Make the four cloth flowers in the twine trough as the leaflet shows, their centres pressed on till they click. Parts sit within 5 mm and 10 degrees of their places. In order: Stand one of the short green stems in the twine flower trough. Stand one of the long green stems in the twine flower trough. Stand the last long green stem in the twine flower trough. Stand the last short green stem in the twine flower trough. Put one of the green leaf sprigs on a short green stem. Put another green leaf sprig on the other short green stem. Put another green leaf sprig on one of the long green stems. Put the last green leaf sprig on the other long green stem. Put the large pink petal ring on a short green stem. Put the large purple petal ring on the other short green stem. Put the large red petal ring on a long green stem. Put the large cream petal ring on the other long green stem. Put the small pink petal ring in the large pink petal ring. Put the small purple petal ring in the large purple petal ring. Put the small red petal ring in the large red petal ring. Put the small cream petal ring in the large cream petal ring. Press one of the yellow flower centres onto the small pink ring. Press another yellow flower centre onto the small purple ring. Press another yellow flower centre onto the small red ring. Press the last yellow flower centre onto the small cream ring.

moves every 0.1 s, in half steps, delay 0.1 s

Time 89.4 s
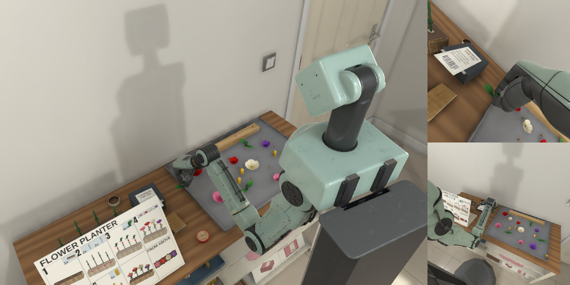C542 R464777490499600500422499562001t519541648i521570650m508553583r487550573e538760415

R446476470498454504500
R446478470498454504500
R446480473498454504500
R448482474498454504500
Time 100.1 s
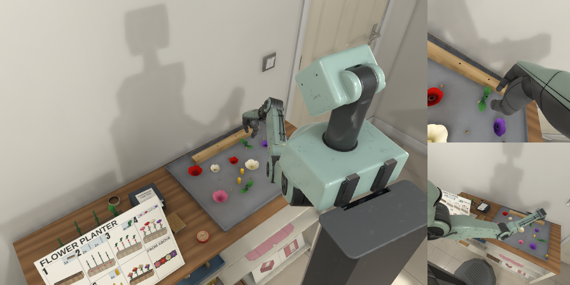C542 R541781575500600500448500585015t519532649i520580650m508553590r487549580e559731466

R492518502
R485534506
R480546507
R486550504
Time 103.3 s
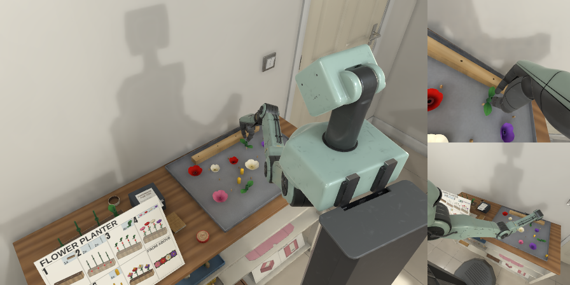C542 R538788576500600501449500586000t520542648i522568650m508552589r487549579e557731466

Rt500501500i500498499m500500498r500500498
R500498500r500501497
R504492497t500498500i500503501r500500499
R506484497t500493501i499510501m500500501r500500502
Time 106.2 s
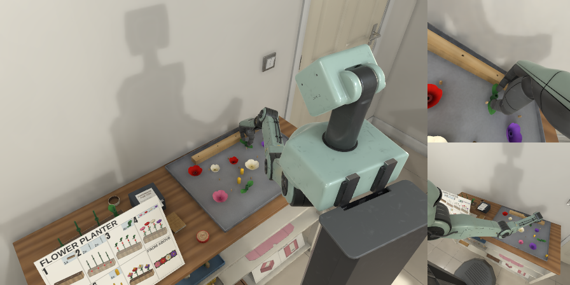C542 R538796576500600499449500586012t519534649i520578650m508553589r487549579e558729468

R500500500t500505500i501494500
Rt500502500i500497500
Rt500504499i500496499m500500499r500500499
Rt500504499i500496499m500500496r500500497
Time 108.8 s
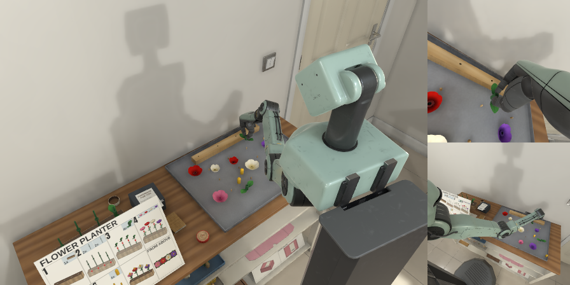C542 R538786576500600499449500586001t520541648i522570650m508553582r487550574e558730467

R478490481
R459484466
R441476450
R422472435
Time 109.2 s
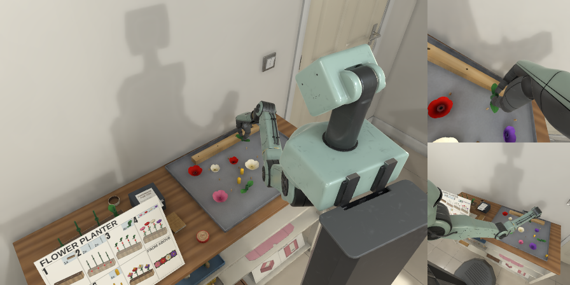C542 R531783571499600500449500586001t520542648i522570650m508553582r487550574e555734463

R409468425
R403466420498502499500
R402468417
R400468416497502501500
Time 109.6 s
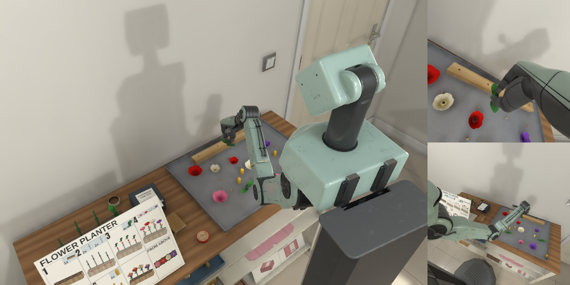C542 R511776554500600500450500586001t520542648i522570650m508553582r487550574e547744451

R400470416497502501500
R402470417498502499500
R402472417498502499500
R400472416497502501500
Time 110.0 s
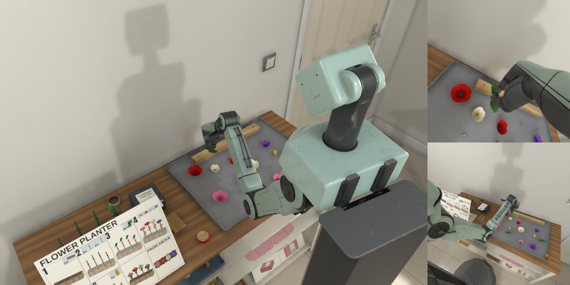C542 R487768533500600500452500588001t520542648i522570650m508553582r487550574e537750439

R400470416497502501500
R402472417498502499500
R402472417500504500500
R403472415
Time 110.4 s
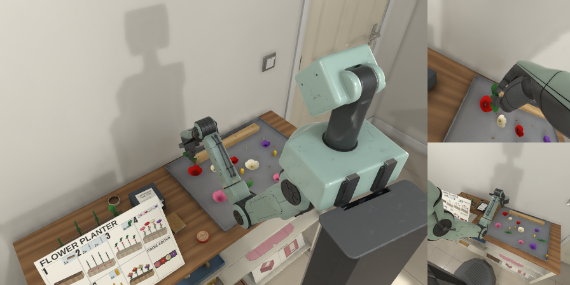C542 R466762515500600500454500589001t520542648i522570650m508553582r487550574e527751432

R403472415497502501500
R403472415498502499500
R405472416498502499500
R403472415500502500500
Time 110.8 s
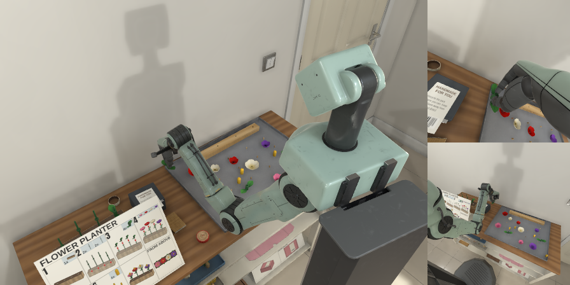C542 R447757498500600500456500590001t520542648i522570650m508553582r487550574e518749427

R403474415500504500500
R403474415
R402474417499502502500
R403476415
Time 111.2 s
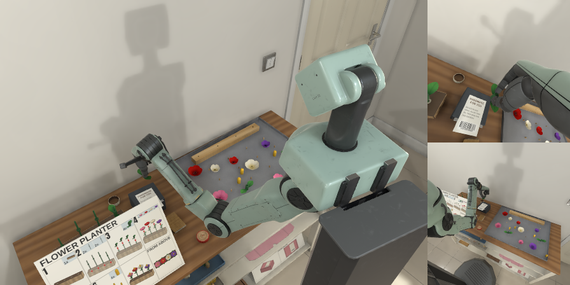C542 R423750477500600500458500591001t520542648i522570650m508553582r487550574e501743420

R403478415499502502500
R403482415500502500500
R404484413500502500500
R405486412499502502500
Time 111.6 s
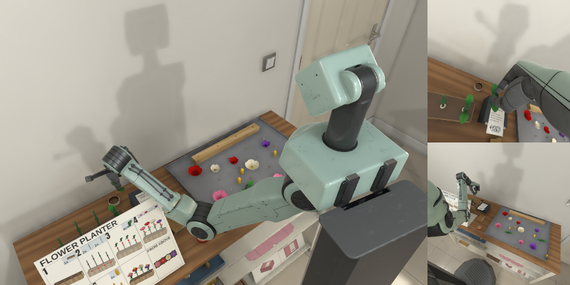C542 R401746458501600500460500592001t520542648i522570650m508553582r487550574e487734411

R406486410499502502500
R407488408
R410490410500502500500
R416492416
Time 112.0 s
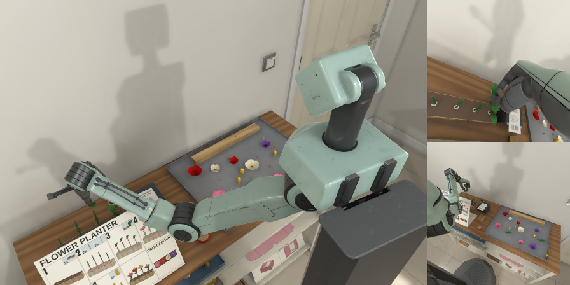C542 R381744438501600500462501592001t520542648i522570650m508553582r487550574e474720402

R423492424
R432494433501500503500
R441496441
R452496451
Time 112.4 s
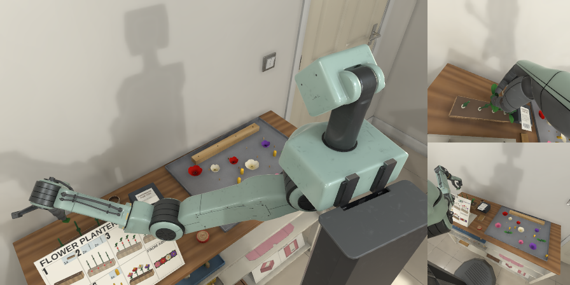C542 R367743424501600500462500593001t520542648i522570650m508553582r487550574e466708395

R465498465498500504500
R477498479
R490500492499500502500
R498498499
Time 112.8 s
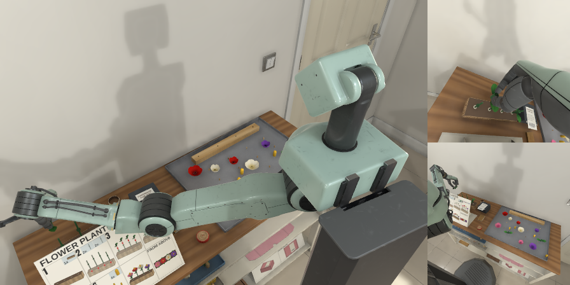C542 R360742417500600500462500593001t520542648i522570650m508553582r487550574e461696391

hold
hold
R501504503
R501514503e500512500
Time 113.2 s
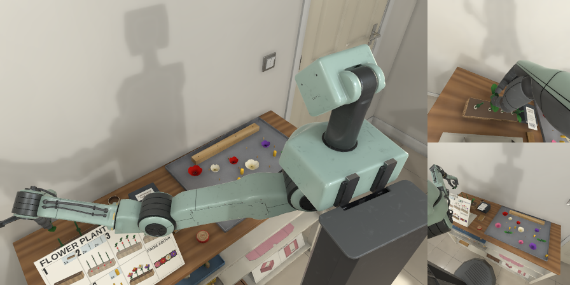C542 R360742417500600500462500593001t520542648i522570650m508553582r487550574e461696391

R502530501e498526499
R500540500e498534499
R500540500e498536499
R500530500e498534499
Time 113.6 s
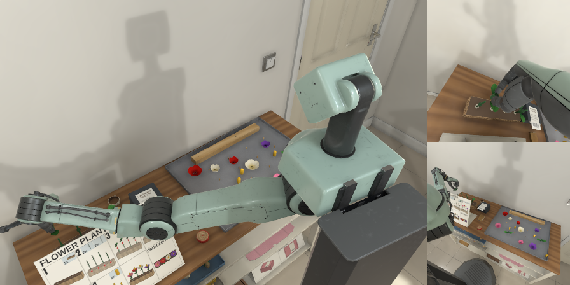C542 R360749417500600500462500593001t520542648i522570650m508553582r487550574e461700391

R500516500e498524499
Re498510499
hold
R502498501
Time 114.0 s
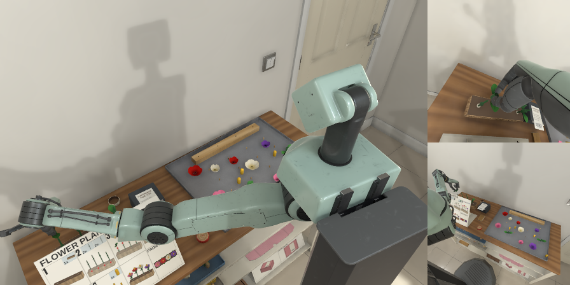C542 R360752417500600500462500593001t520542648i522570650m508553582r487550574e461706391

hold
R500502500
R501510498
R502518496
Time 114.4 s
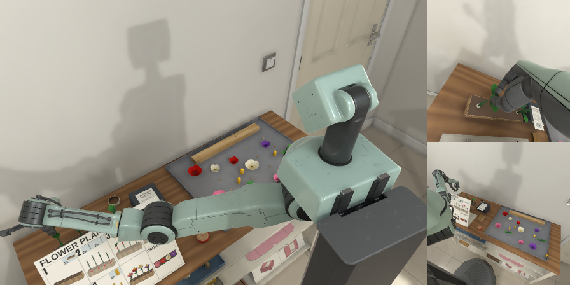C542 R360753417500600500462500593001t520542648i522570650m508553582r487550574e461706391

R500526496
R499528497
R500522500
R501514503
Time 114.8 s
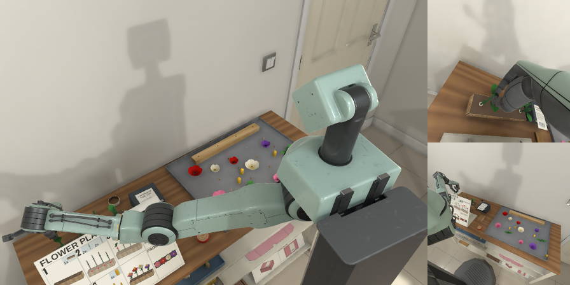C542 R360758416500600500462500593001t520542648i522570650m508553582r487550574e461707390

R502510505
R503510506
R503510504
R501510503
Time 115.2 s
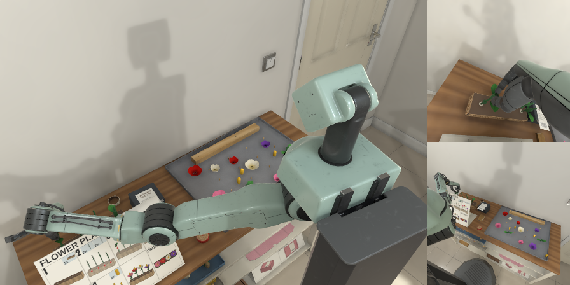C542 R360761418500600500462501593001t520542648i522570650m508553582r487550574e462708391

hold
R500502500
hold
hold
R500506500
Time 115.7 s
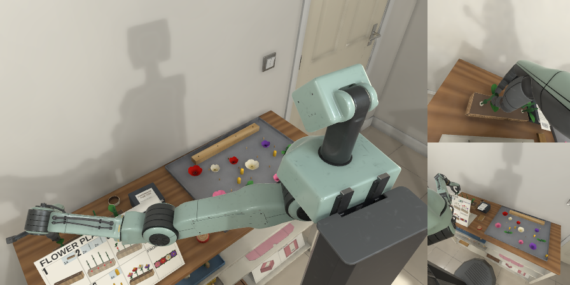C542 R360762418500600500462500593001t520542648i522570650m508553582r487550574e462708391

R500514500
R500524500
R498528499
R499528497
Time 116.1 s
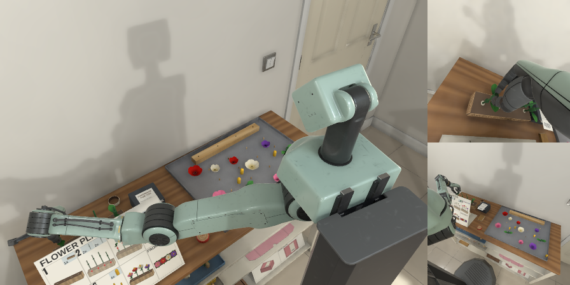C542 R360766418500600500462500593000t520542648i522570650m508553582r487550574e462708391

R501522498
R502520501
R500518500
R500516500
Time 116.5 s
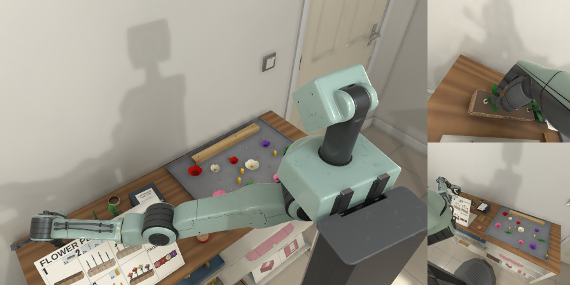C542 R360771417500600500462500593000t520542648i522570650m508553582r487550574e461707391

R500514500
hold
hold
hold
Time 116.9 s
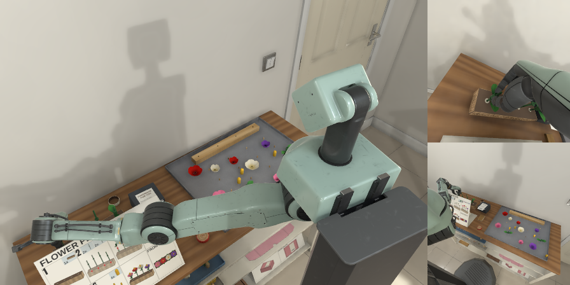C542 R360773417500600500462500593000t520542648i522570650m508553582r487550574e461706391

Rt500501500i500499500
Rt500499500i500499500
Ri500501500
Rt500499500
Rt500499500i500502500
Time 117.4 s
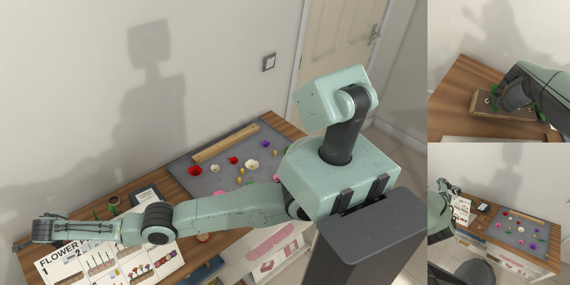C542 R360773417500600500462500593003t520540648i522571650m508553582r487550574e461706391

Rt500499500
Rt500498500i499503500
hold
Rt500498500i499503500m500500502r500499502
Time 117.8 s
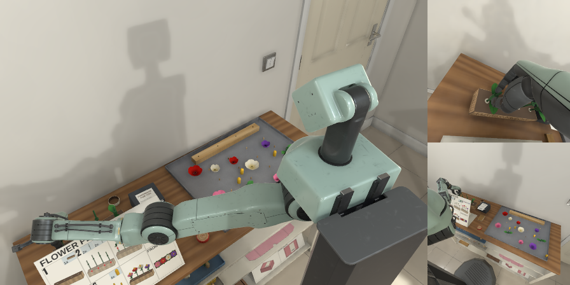C542 R360773417500600500462500593005t520539648i521573650m508553582r487550574e461706391

Rt500498500m500499504r500499504
Ri500502500m500499504r500499505
Rm500499504
Rt500499500m500500503r500500502
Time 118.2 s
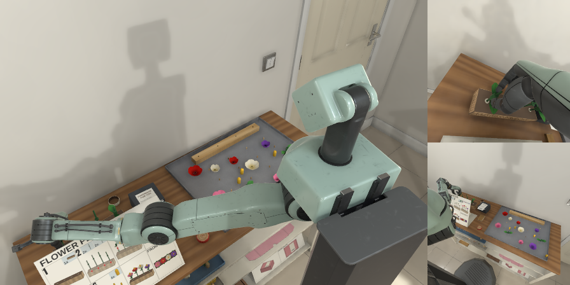C542 R360773417500600500462500593008t520537648i521576650m508552586r487549578e461706391

hold
Rm500501502r500500501
R500494500t500496500i499504500
R500482500
R502462501
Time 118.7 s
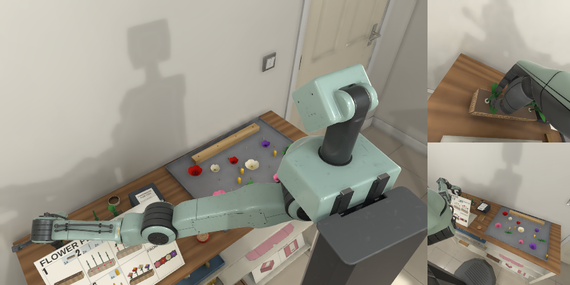C542 R360772417500600500462500593010t520535648i521577650m508552590r487549580e461707391

R502438501
R509430505
R522442514
R531458522501498498500
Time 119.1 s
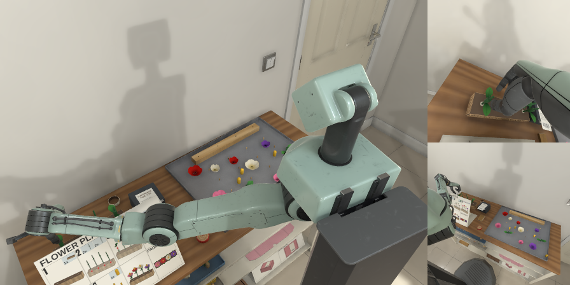C542 R361759418499600500462500593015t519532648i520580650m508553590r487549580e463712391

R532462524501496498500
R536464526
R548470533501496498500
R558476541
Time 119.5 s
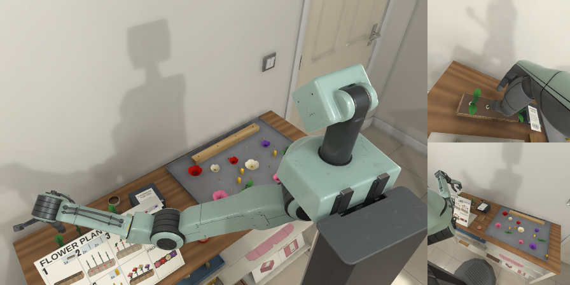C542 R367751423500600500460500592015t519532648i520580650m508553590r487549580e466719394

R562482545500496500500
R572486551498494499500
R583490557499492497500
R594496562501490498500
